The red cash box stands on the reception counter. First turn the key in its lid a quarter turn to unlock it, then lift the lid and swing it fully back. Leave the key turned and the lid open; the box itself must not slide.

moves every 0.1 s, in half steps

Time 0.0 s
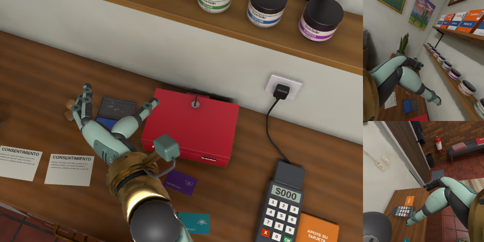C564 R534655220524543587586532460080t513490603i518589604m503590605e502620138 L482615316520529594598497480080t513510603i518411604m503411605e518642239

R497500499 L497500499
L498502501499500498500
L501506510501500491500
L508512525502502480500
L513522542503502470500
L518532559505502455500
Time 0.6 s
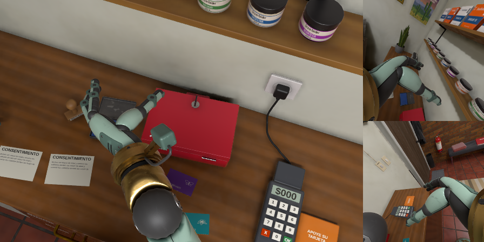C564 R534655219524543587586532460080t513490603i518589604m503590605e502620138 L485617321525524594596484479080t513510603i518411604m503411605e519642242

L523544573504500440500
L523560581502498426500
L523576587498494413500
L522592592493488397500
L519606588489480384500
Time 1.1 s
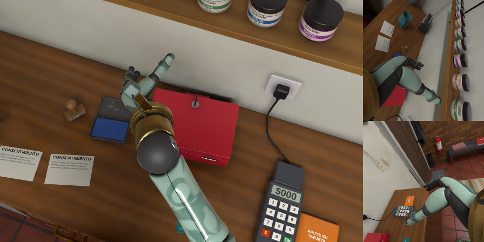C564 R534655220524543587586532460080t513490603i518589604m503590605e502620138 L492635344529503596561423483080t513510603i518411604m503411605e519640256

L519620582484470373500
L518632572476460363500e484500570
L520640557469452353500e478504572
L522642543461444349500e474508571
L526636530454438347500e469510570
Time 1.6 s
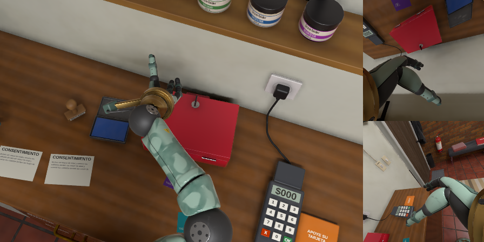C564 R534655220524544587586532460080t513490603i518589604m503590605e502620138 L497671364491511599441419504080t513510603i518411604m503411605e513640274

L531624518448434346500e466512567
L533610511444430348500e465514561
L531592505446430351500e463516556
L530574501448432359500e463518549
L523558501449436369500e464518545
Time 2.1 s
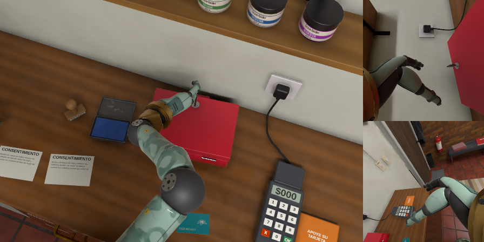C564 R534655220524544587586532460080t513490603i518589604m503590605e502620137 L506701367497573568417536458080t513510603i518411604m503411605e504644290

L515544502454442380500e466520540
L509532501460446393500e470518532
L503526501468452409500e474516525
L498518501475462426500e479514519
L496512499480470443500e484512515
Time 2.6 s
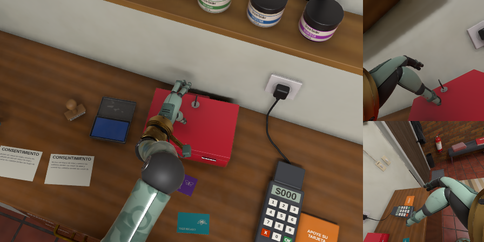C564 R534655220524544587586532460080t513490603i518589604m503590605e502620137 L510711367544574550499556417080t513510603i518411604m503411605e496648298

L496508499487480464500e490508509
L497504497495490483500e495506506
L497500497498498494500
hold
hold
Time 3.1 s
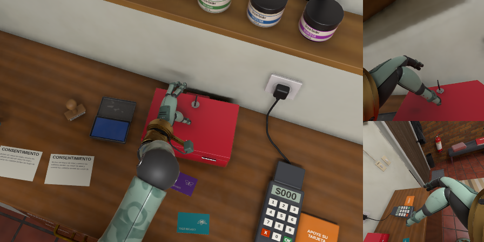C564 R534655220524544587586532460080t513490603i518589604m503590605e502620138 L510712368552569550517549415080t513510603i518411604m503411605e495648299

hold
hold
hold
L496498495
hold
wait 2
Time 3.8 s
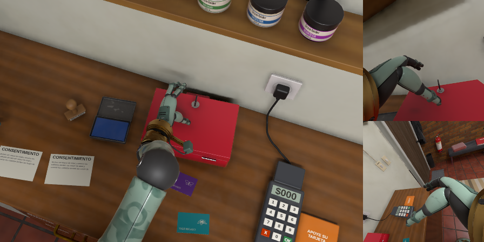C564 R534655220524544587586532460080t513490603i518589604m503590605e502620138 L509712367552569550517550415080t513510603i518411604m503411605e495648299

L503504501497492499500t500494501i500506501m500507500
L508510504497484497500t500488501i500512501m500512500
L511516509494478495500t500488501i500513501m500512500
L512518513492472494500t500488500i500511500m500512500
L515520514491470492500t500489500i500511500m500512500
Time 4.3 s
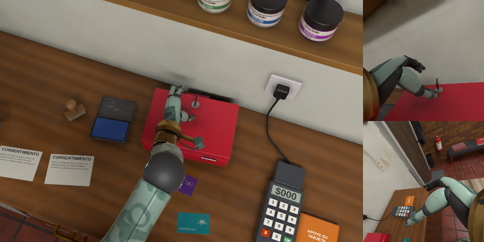C564 R534655220524544587586532460080t513490603i518589604m503590605e502620138 L512715370545570555532545417060t513497605i518425606m503424605e498651298

L515522514491470492500t500488500i500511500m500512500
L513522515492470494500t500494500i500502500m500502500
L512520513492472494500t501483498i500509499m500505499
L511518509492474494500t500500499i500501500m500501500
L509514508492478494500t501488498i500511498m500507499
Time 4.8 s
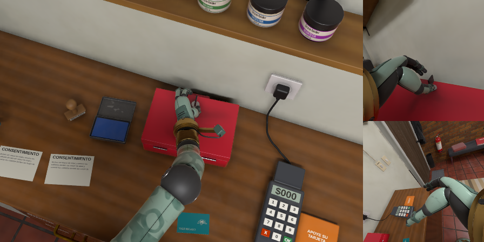C564 R534655220524544587586532460080t513490603i518589604m503590605e502620138 L516721375534572560556536425033t513481604i518437605m504434605e505659295

L506510506494484495500t499504500i500499500m500502500
L503506503497488497500
L499502498t499506501
hold
hold
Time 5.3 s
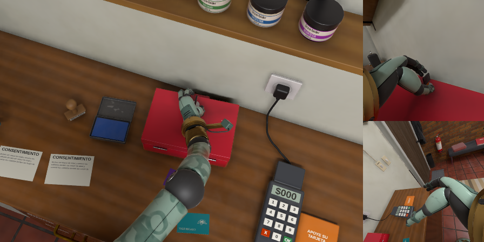C564 R534655220524544587586532460080t513490603i518589604m503590605e502620138 L518723376530573561563532430036t512485604i518436605m504436605e506662295

hold
hold
L494498495
hold
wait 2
Lt500491500i500508500m500508500
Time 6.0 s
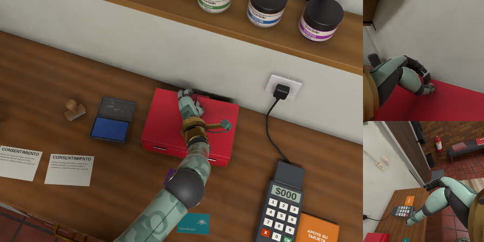C564 R534655220524544587586532460080t513490603i518589604m503590605e502620138 L517723376530573561563532430036t512486604i518436605m504436605e506662295

Lt500487500i500512500m500511500
Lt500488500i500512500m500511500
Lt501496500i500503500m500501500
Lt502487496i500509497m500504499
Lt503475489i499517493m500508496
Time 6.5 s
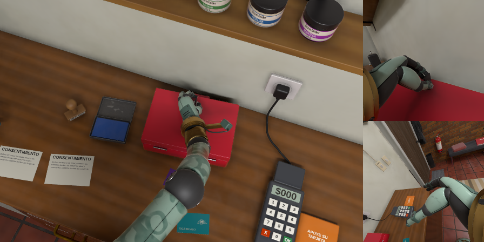C564 R534655220524544587586532460080t513490603i518589604m503590605e502620138 L517723376530573561563532430013t513472604i518448605m503446605e506662295

Lt504468483i499523490m500513495
Lt502476488i499519492m500508497
Lt501476486i500520490m500505498
Lt500478487i500521489
Lt500476487i500523489m500503500
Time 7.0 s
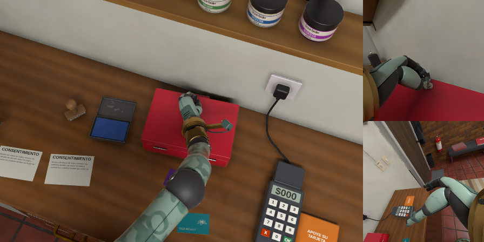C564 R534655220524544587586532460080t513490603i518589604m503590605e502620137 L517724376530573561564532430000t516464602i517450604m503458600e506662295

Lt499478488i500522490
Lt498480490i499519492m500501501
L497498497499504503500t496484493i499515494m500498501
L495498497494510508500t496487495i500513495
L495498497492518513500t496489496i501512496e499498503
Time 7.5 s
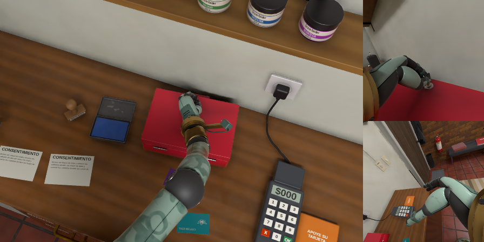C564 R534655220524543587586532460080t513490603i518589604m503590605e502620138 L517723376530575559561533427000t516465603i516451605m503458602e506661295

L496500499489524518500t495490496i501511496m500498501
L497500499488526523500t495491496m500498501
L498500501490526522500t494491496i501511496m500498501
L500500500491526524500t492491496m500498501
L502500499493526525500t491491496i500510496
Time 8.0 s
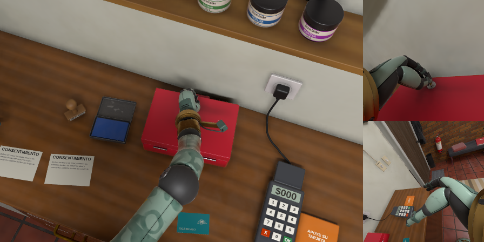C564 R533654220524543587586532460080t513490603i518589604m503590605e502620138 L517723376526586545536535413001t518467603i518450605m503455603e504659296

L502502499495526525500
L501502497495526525500
L499500498498528526500t493493497
L499500498499528525500t494494498i500510497
L499502498501526525500
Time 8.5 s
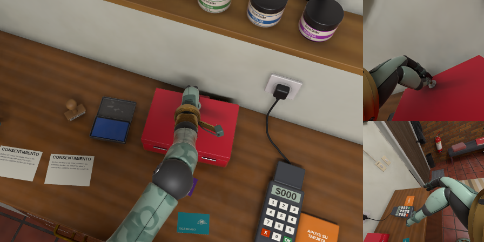C564 R534655220524544587586532460080t513490603i518589604m503590605e502620138 L517723376515592537505537407001t514466603i517450605m503455603e501657298

L501502497504526526500
L501502496504526526500
L501502496506526525500
L501502496508526525500
L501502496510526524500
